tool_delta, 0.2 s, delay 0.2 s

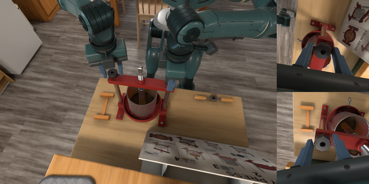R -105 424 326, -1 100 1, 98 1 21, 44. L 87 425 287, 0 100 1, -15 1 -99, 44. Base. Camera 1472, -4 86 50, 100 4 0

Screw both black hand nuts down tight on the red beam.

R500500500500500499460 L500500500500500498460 B500500500
